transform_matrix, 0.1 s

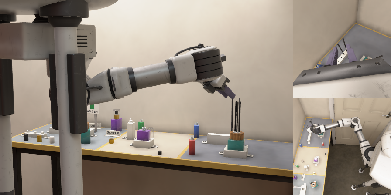R 940 -58 210, 76 -23 -60, -29 -96 0, 28. Base. Camera -406 -859 422, 73 67 -14, 68 -74 0
matrix: 0.575 -0.294 0.763 0.940 -0.180 -0.956 -0.232 -0.058 0.798 -0.004 -0.603 0.210; gripper: 0.028
base: 0.000 0.000 0.000

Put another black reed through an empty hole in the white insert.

matrix: 0.542 -0.379 0.750 0.960 -0.225 -0.925 -0.305 -0.050 0.809 -0.003 -0.587 0.188
